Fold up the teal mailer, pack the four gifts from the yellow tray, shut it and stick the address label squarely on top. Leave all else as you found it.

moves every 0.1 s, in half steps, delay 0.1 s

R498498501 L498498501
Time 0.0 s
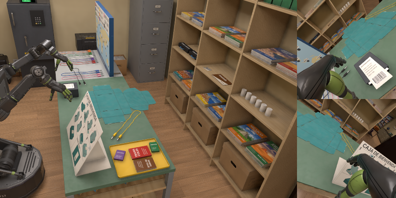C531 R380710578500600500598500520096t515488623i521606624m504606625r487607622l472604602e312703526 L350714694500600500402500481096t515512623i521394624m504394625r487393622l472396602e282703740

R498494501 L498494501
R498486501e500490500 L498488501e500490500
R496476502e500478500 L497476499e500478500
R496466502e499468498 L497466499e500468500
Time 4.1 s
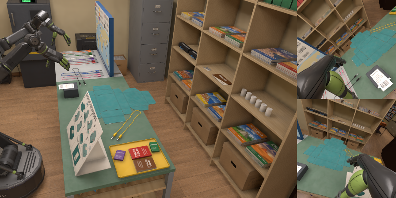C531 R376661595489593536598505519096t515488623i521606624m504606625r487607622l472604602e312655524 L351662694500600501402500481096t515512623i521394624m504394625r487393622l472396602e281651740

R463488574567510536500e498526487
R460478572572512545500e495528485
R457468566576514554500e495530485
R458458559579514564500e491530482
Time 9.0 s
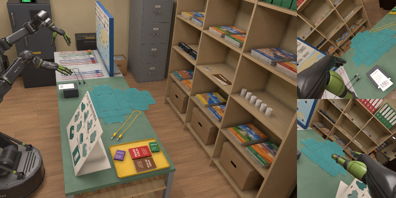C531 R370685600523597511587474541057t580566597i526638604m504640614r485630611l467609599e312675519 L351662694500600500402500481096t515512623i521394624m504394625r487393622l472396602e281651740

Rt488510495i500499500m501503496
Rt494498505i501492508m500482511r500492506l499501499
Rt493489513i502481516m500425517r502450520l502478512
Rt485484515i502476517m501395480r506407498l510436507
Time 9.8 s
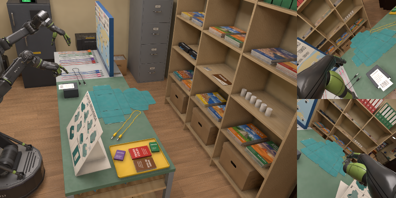C531 R370685600523597511587474541000t534581594i529615619m505539570r490536568l477537566e312675519 L350662694500600500402500481096t515512623i521394624m504394625r487393622l472396602e281651740

Rt499498501m500501495r500501494l501500493
Lt500501500i500498500
Rt500499500r500501497 Lt500507497i500492496m500495498r500498499
Lt498514492i500486492m500487492r500491495l500495497
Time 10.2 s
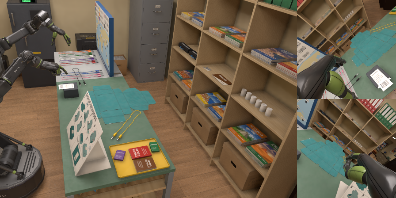C531 R370685600523597511587474541000t533579595i529610621m505540564r490537559l478537554e312675519 L351662694500600500402500481096t515512623i521394624m504394625r487393622l472396602e281651740

Lt500520488i500480487m500484489r500488492l499491494
Lt500517487i500481485m500485488r500480486l498484486
Lt500511490i500488490l498484484
Lt500505494i500494493m500492493
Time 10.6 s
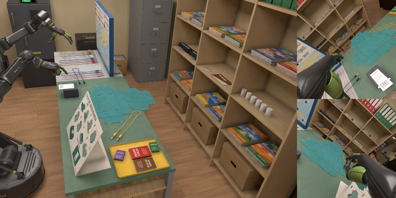C531 R370685600523597511587474541000t533579594i529610621m505540564r490537559l478537554e312675519 L351662694500600500402500481096t515531612i521376614m504378615r487380613l471388597e281651740

Lr500496496
Ll499497496
Ll499497496 B503500497
B513502489
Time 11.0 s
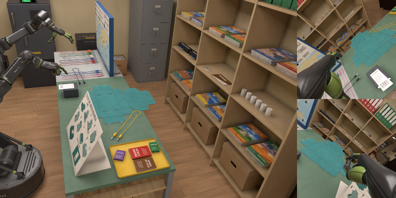C531 R370685600523597511587474541000t533579594i529610621m505540564r490537559l478537554e312675519 L351662694500600501402500481096t515536606i521370607m504370608r487370605l470378587e281651740

B525503478
Ll499497496 B536504469
L513506504 B543505463
B545505461
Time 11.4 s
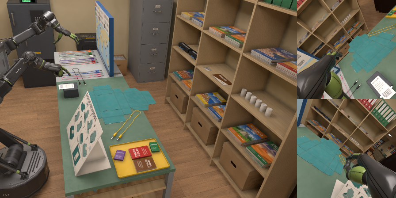C531 R376684595524597510590474536000t533579594i529610621m505540564r490537559l478537554e315675518 L362662690501600501401501487096t515536606i521370607m504370608r487369605l470378586e297651740

B541504465
B532503472
B520502482
hold
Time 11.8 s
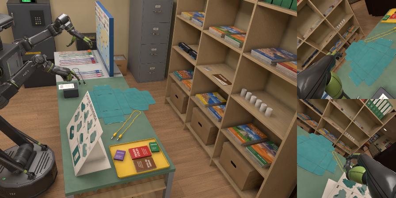C531 R392686586524597507593475527000t533579594i529610621m505540564r490537559l478537554e320675515 L388663682500600500400500497096t515536606i521370607m504370608r487369605l470377586e325651738

hold
hold
hold
hold
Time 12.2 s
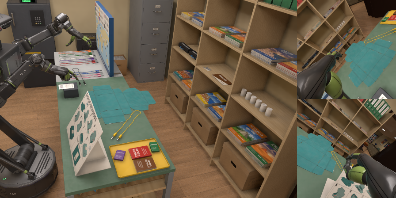C531 R390684584525596507593474525000t533579594i529610621m505540564r490537559l478537554e320675514 L387661680501600500400501498096t515536606i521370607m504370608r487369605l470377586e328650737

hold
hold
hold
hold
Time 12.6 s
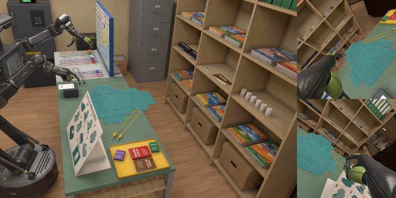C531 R392685584524597507593475525000t533579594i529610621m505540564r490537559l478537554e320675514 L389663680500600500400500498096t515536606i521370607m504370608r487369605l470377586e328651737

hold
R500516500 L487528500502516499500t500495505i500505505m500505505r500505504l501503503
R502536499 L478556500504532498500
R499542498 L471568501503536496500i500505504r500505504
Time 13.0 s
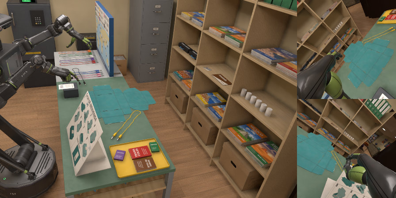C531 R392686584525597507593474525000t533579594i529610621m505540564r490537559l478537554e320676514 L387664680501600501400501503096t515536607i521371608m504371609r487370605l470378587e327652739

R497540499 L469564500503536496500t500499501i500502501m501500500
R496540497 L469564500504538498500t500492505i500505503m500502501
R498540496 L470564499504538498500t500499501i500500501m500501500
R500540496 L470564499503538496500t500494503i500504502m500503502
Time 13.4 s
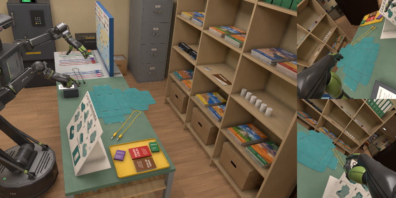C531 R392697583525597507593474525000t533579594i529610621m505540564r490537559l478537554e317680512 L381681680504600504406502534096t515528613i521378613m504375613r487375609l472382592e323663747

R500542496 L470564499503536496500t500503498i500498499m500500501e470534529
R498542496 L470566499504536498500i500499499e470532526
R498540496 L469564500504536498500e471534523
R499540498 L470564502503536496500e469530522
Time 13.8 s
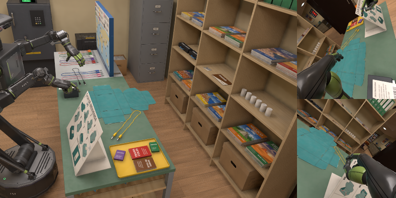C531 R392706582525597507593474525000t533579594i529610621m505540564r490537559l478537554e315683511 L376696679508600506419503559096t515529612i521377612m504376614r487375609l472382592e316671753

R499540498 L471566501504538496500
R498540496 L470564499505538497500
R498542496 L470566499504536498500
R498540496 L470566499503536496500
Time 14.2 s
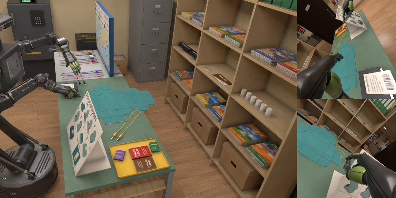C531 R392715582525597507593474525000t533579594i529610621m505540564r490537559l478537554e313686510 L370710679512599507439502579096t515530612i521376612m504376614r487375609l472382592e310677758

R498538496 L471564501503536496500
R500540496 L471564501504536498500
R500538496 L471560501504534498500
R499522498 L482536500501522497500
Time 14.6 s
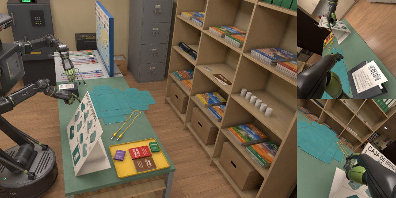C531 R393724581525597507593474525000t533579594i529610621m505540564r490537559l478537554e311689510 L364725679515599506462501593096t515530612i521376612m504376614r487375609l472382591e305682760

R498506501 L493510499
hold
L498498501
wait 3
L498496501
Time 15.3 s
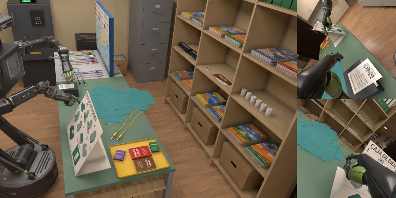C531 R393727581525597507593474525000t533579594i529610621m505540564r490537559l478537554e311690510 L363728679517599505468501595096t515530612i521376612m504376614r487375609l472382591e304684760

hold
L498498501502500499500
hold
L497498499
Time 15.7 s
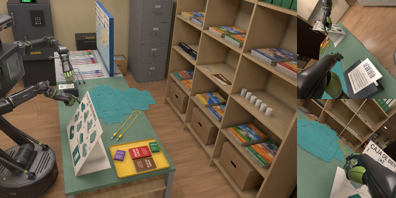C531 R393726581525597507593474525000t533579594i529610621m505540564r490537559l478537554e311690510 L363728680517598506468500595096t515530612i521376612m504376614r487375609l471382591e304684760

R500498491 L497512499
R506498477 L501536502
R510498470 L504554503
R509498473 L503558501500502500500
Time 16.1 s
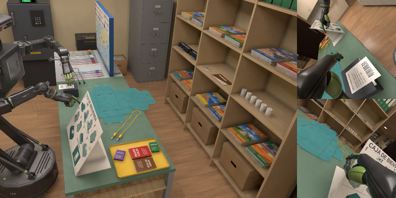C531 R394726578525597507593474525000t533579594i529610621m505540564r490537559l478537554e310690509 L363733680517598506468500595096t515530612i521376612m504376614r487375609l471382591e304685760

R507498479 L503552501
R504498482 L501544502
R502496486 L498536501e502506499
R502498486499500498500e496492497 L498532501
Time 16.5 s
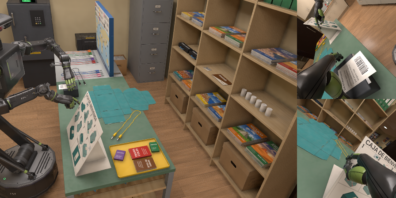C531 R396727574525597507593474526000t533579594i530610621m505540564r490537559l478537554e308689508 L364744680516598505469500595096t515530612i521376612m504376614r487375609l471381591e304689760

R503498487 L499524498
Ri499500500 L497510499
hold
R498498501
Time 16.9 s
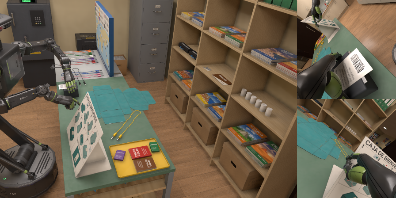C531 R396726572525597507593474526000t533579594i529610621m505540564r490537559l478537554e307688507 L364748680517598506469500595096t514532611i521376612m504376614r487375609l471381591e305690759

Lt501498502
R500498496 L498502501495500498500t501499500i500511508m500512508r500511508l501512510
R504498489 L496504504487500496500t501500500
R504498482i499501500 L495506507479500495500i500502502m500513508r500511508l500512509
R504496482 L495510512479500495500i500501499m500509504r500508505
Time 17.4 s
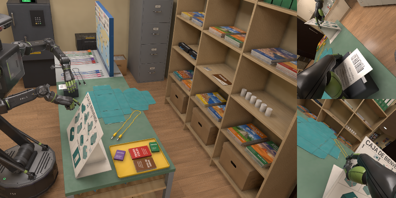C531 R397727570525597507593474526000t533579594i529610621m505540564r490537559l478537554e307688507 L364748680519598500469506595096t514533610i521378615m504385621r487384616l472392600e303690760

R504496482 L496512513481500494500t501494504i500508504m500500499r500501500l500498498
R508496480i499500499 L495510512487498496500i500509505r500504501
R509498478 L496508509490498498500t501494503i500509505m500503499r500507502
R509498478 Li499510505m500505500r500506502
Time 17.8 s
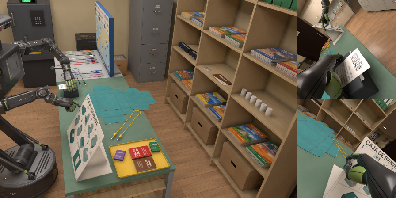C531 R398727565525597507593474526000t533579594i529610621m505540564r490537559l478537554e305687506 L364748680521597492469515594096t514527614i521378615m504383620r487381616l473395602e298690762

R508496476i499500500
R510496475i499499501
R510496475 Lt501503499i499510505
R508496476
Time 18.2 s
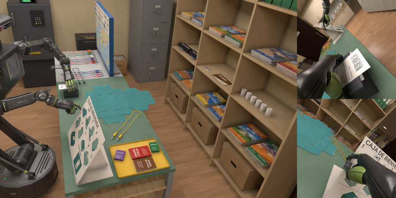C531 R401727560525597507593474526000t533579594i529610621m505540564r490537559l478537554e304687506 L364748680521597491470515594096t515524615i521379615m504383620r487382615l473395602e298690762

R508496476i499500500
R508496476
R506496481
hold
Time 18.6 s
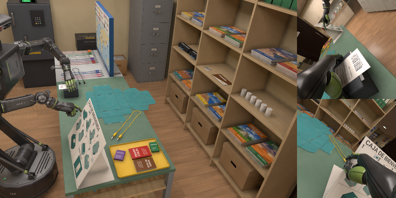C531 R403726553525597507593474526000t533579594i529610621m505540564r490537559l478537554e303686505 L364748680521597491470515594096t514527614i521379615m504383619r487382615l473395602e298690762

Lt501501499i500511505m500505501r500506502
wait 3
Ri500501500
R499498507
hold
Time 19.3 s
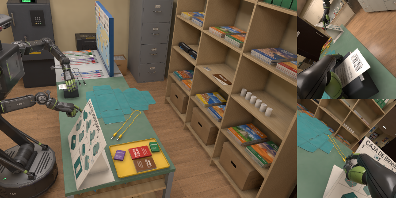C531 R403726553525596507593474526000t533579594i528610621m505540564r490537559l478537554e303686505 L364748680521597491469515594096t514526614i522379615m504383620r487382615l473395601e298690762

hold
hold
R494496514 L496506509i499511505m499506502l499497498
R488496526i501499500 L497502508
R484496530 L497498508
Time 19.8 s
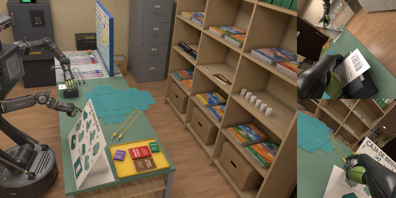C531 R403727554525596507593474525000t533579594i528611621m505540564r490537559l478537554e303686505 L364748680521597491469515594096t514526614i521379615m504383620r487382615l473394601e298690762

R484496530 L497494508
R485498528 L496490506t502500500i499511505m500506501r500507503
R487498527 L498488505
R490496516 Lt501500500i499512505m500507501r501507503
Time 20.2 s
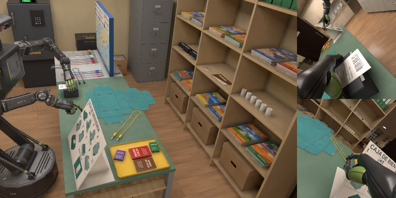C531 R401726559525596507593474526000t533579594i529609621m505540564r490537559l478537554e303687506 L364748680521597491469515594096t514526614i521380616m504384620r487382615l473394601e298690762

Lt499499501i499512505r501508503
R496496502 Li499512505m500508502
hold
Lt499498501i499513505m500508502r500509503
L495496507
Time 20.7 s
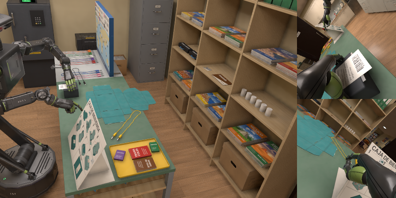C531 R400726562525597507593474526000t533579594i529610621m505540564r490537559l478537554e303687506 L364747680521597490470516594096t515525615i521382617m504385621r488385617l472393601e298690762

L496502509t499497501i499514505m500509501
L495504512t499497501i500515505r501510503
L493506513
L492506515t499496502i500516506m500510502
L491506518
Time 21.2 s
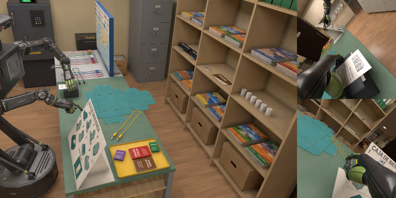C531 R399726561525596507593474526000t533579594i529610621m505540564r490537559l478537554e303687506 L364747680521597491470516594096t514522617i521383617m504386621r487385617l472393600e298690762

L490506521t500496502i500517506m500512502r501511504
L489506523t503486506i500514505m500507501r500504502
L489508523t503485506i500515506
L489508523t502483506r500505502
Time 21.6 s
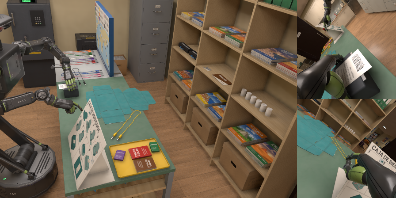C531 R400727561525597507593474525000t533579594i529610621m505540564r490537559l478537554e304687506 L364747681521597490470516594096t513520618i521382617m504385620r487384617l472393600e296689763

L498498501500500500500
Lt503483505i500519507m500510502r501508503
Lt502482506
hold
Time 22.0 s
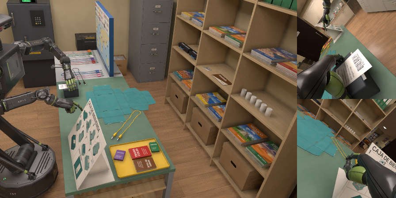C531 R400726562525597507593474526000t533579594i529610621m505540564r490537559l478537554e304687506 L364747681521597491470515594096t514519619i521382617m504385620r487384617l472393600e297690762

hold
Lt501478506i499516506m500508501r500505502
R501498493 L495496503500500504500t501487505i500508503m500504500r500503501
R506498477 L492490497508500516500t500499500i500499500m500499500r500499500l500499500
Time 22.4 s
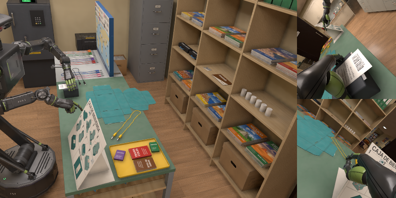C531 R400726562525596507593474526000t533579594i529610621m505540564r490537559l478537554e304687506 L364747682520598492470514594096t514519619i521382617m504385620r487384617l472393600e297690762

R512498465 L492484493516500523500t499503499i500498499m500498499r500498499l500498499
R512498461 L490482489520500526500
R511498463 L495484489523500524500t500503499
R511498468 L497488490528500520500t499502498i500502501r500498498l501495496
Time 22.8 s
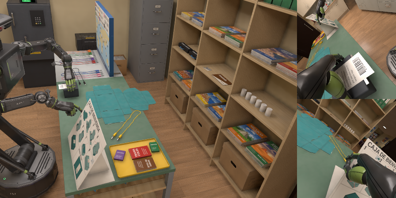C531 R402727554525597507593474526000t533579594i529610621m505540564r490537559l478537554e302686505 L362745681503600504468497595096t514522618i521380616m504383619r487382616l472392599e305689759

R510498470 L498492492530500516500t500501499i500503502r500499499l500495496
R508498471 L501496493531500513500t501501499r500500499
R508496471i499500500 L501502493532500511500l499497497
R508496471 L501510493534500510500
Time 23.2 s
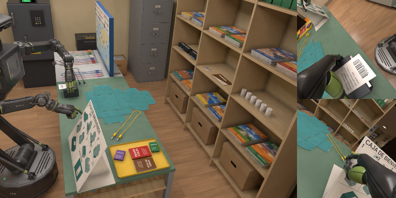C531 R405727548525597507593474526000t533579594i530610621m505540564r490537559l478537554e301686505 L362744679491596526470472591096t514523617i521382618m504383619r487382615l473388597e317688753

R510496470 L499512498529500508500
R509498473i498501500 L496510506518500504500
R507498474 L495506512508500503500l499498499e505490497
R507496474 L491502518i500501500l499498498e496494504
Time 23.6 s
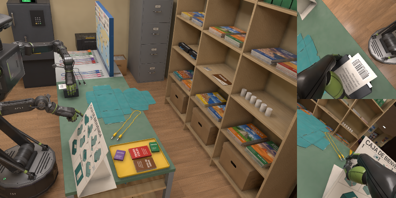C531 R407727541525596507593474526000t533579594i529610621m505540564r490537559l478537554e301686505 L362746680487590542471456585096t515523617i521382617m504381619r487382615l473387596e326687746

R510496475 L491502522l499498498e489498510
R510496475 L490504525i501505502m501504501
R508496476i500499500 L489504528i501507503m501506502r501503501
R506496477 L488502530i501509504m501508502r501504502
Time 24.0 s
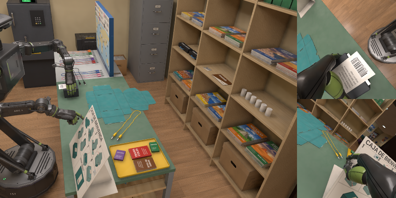C531 R409727536525597507593474526000t533579594i528611621m505540564r490537559l478537554e302686505 L362746681487590542472456585096t515523617i521377614m503377617r487379614l472385594e324686747

R505496484 L488502530i501510505m501510503r501505502
Li500511505m501511503r500506503
Li500512506m500512504l499501501
R497496504 Li499511505r500505503l500501501
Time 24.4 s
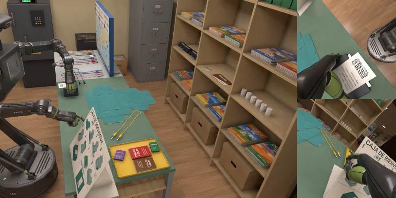C531 R411727532525596507593474526000t533579594i528610621m505540564r490537559l478537554e302686505 L360746684487590542472456585096t515524617i522381616m505380617r488381614l472385594e322686749

Lm500510503
R490498525 L494502519i499510505m500510503
R477500565 L487502536i499510504
R484504593498502501500i501500500 L481502552m499510503
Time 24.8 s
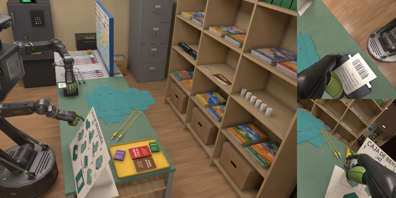C531 R410727535525597507593474526000t533579594i528610621m505540564r490537559l478537554e302686505 L360746685487590542472456585096t515523617i522381617m505381618r488382615l472385594e321686749

R509510598499504503500 L479504562i499512505r499505501
R529516590499504503500 L481504561m499511504
R536520572499504503500e555516530 L484504553
R537522560501504502500 L483502551r500502501
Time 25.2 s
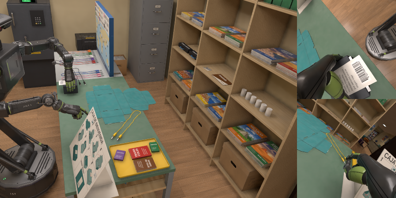C531 R412729552524597506594475524000t533579594i529610621m505540564r490537559l478537554e309689509 L357746694487590542472456585096t515523617i521385618m504384619r487384616l472385594e314685755

R539520561501504502500 L481502552i499507503r500501501
R546522569498506501500 L481504556m500508502
R554522576498506501500 L481504556r500501501
R557526579498506501500 L481504556i500506502
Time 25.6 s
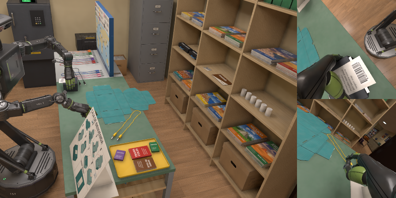C531 R422736567522597505595477520000t533579594i529610621m505540564r490537559l478537554e322693517 L354746703487590542472456586096t515523617i521385619m504383619r487383615l472385594e306685759

R560528580499506503500 L481504556l500501501
R560528580499506503500 L481504556i500505502m499508502
R561528581498506501500 L481504556r500502500l500501501
R561528581498508501500e559506605 L480504555i500504501m499507501
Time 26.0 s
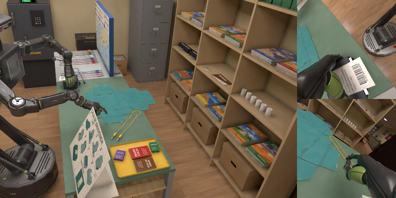C531 R436743584520598504597480516000t533579594i529610621m505540564r490537559l478537554e336698534 L351746712487590542472456586096t515523617i521386619m504383619r487382615l472385594e298683763

R562528579498508501500e553500615 L480506555i500503501
R546518562 L483506546
R520508530 L488504530i500502501r500502501l500502502
Lm500507502l500503503
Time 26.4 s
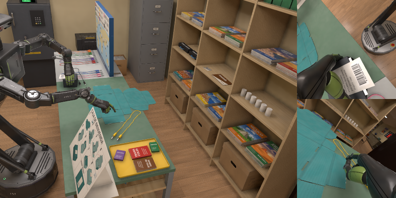C531 R447748599518598502598481512000t533579594i529610621m505540564r490537559l478537554e347699556 L349746719487590541473457586096t515523617i521385618m504383618r487382614l472383593e291682765

Li500502501
hold
Lr500502502l500504504
Li500501501m500507503
R497498499 Lr500503502l500505504
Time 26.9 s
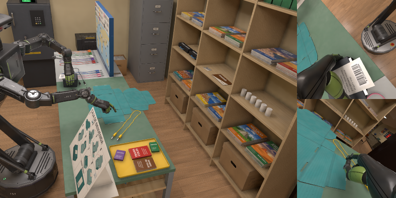C531 R447748598519598502597481512000t533579594i529610621m505540564r490537559l478537554e347699557 L349746720487590542473456586096t515523617i521385618m504383618r487382615l471383593e291682765

Li500501500l501505505
Li500501500m500507502l501506505
hold
Li500499500l500504504
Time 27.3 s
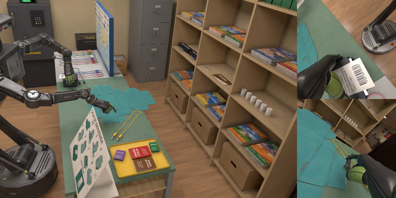C531 R447749598519598502597481512000t533579594i529610621m505540564r490537559l478537554e347699557 L349746720487590542473456586096t515523617i521385618m504383619r487382615l472384594e291682765

L493502513i500498499m501505502
L497486504r500502500l500504504
L503464492503496501500l501505504
R496496502 L509436487m500505501
L519420484498492496500r501500500l500501501
